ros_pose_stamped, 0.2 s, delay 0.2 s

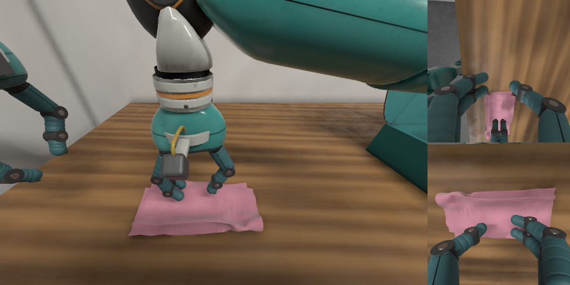R 352 30 854, 0 0 -100, -4 100 0, 37, tips 0 -27 145, 12 27 146, -12 26 146. L 341 233 929, -1 0 -100, 100 0 -1, 33, tips 0 26 145, 12 -24 147, -12 -24 146. Base. Head 0 35. Camera 196 0 1055, 82 0 -57, 0 -100 0
right_pose: {position: {x: 0.3517, y: 0.0298, z: 0.8537}, orientation: {x: 0.018, y: -1.000, z: 0.000, w: 0.000}}
right_gripper: {position: 0.0369}
right_thumb: {thumb_x: 0.0000, thumb_y: -0.0274, thumb_z: 0.1453}
right_index: {index_x: 0.0115, index_y: 0.0268, index_z: 0.1463}
right_middle: {middle_x: -0.0115, middle_y: 0.0264, middle_z: 0.1464}
left_pose: {position: {x: 0.3407, y: 0.2328, z: 0.9287}, orientation: {x: -0.707, y: -0.707, z: 0.002, w: 0.003}}
left_gripper: {position: 0.0325}
left_thumb: {thumb_x: 0.0000, thumb_y: 0.0256, thumb_z: 0.1451}
left_index: {index_x: 0.0115, index_y: -0.0242, index_z: 0.1465}
left_middle: {middle_x: -0.0115, middle_y: -0.0240, middle_z: 0.1464}
base: {forward: 0.0000, left: 0.0000, turn_left: 0.000}
head: {pan: -0.002, tilt: 0.611}

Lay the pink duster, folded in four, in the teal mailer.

right_pose: {position: {x: 0.3520, y: 0.0328, z: 0.8519}, orientation: {x: -0.002, y: -1.000, z: -0.001, w: 0.000}}
right_gripper: {position: 0.0371}
right_thumb: {thumb_x: 0.0000, thumb_y: -0.0275, thumb_z: 0.1453}
right_index: {index_x: 0.0115, index_y: 0.0269, index_z: 0.1462}
right_middle: {middle_x: -0.0115, middle_y: 0.0260, middle_z: 0.1463}
left_pose: {position: {x: 0.3421, y: 0.2364, z: 0.9302}, orientation: {x: -0.707, y: -0.707, z: 0.001, w: 0.004}}
left_gripper: {position: 0.0324}
left_thumb: {thumb_x: 0.0000, thumb_y: 0.0251, thumb_z: 0.1448}
left_index: {index_x: 0.0115, index_y: -0.0241, index_z: 0.1462}
left_middle: {middle_x: -0.0115, middle_y: -0.0239, middle_z: 0.1465}
base: {forward: 0.0000, left: -0.0003, turn_left: 0.000}
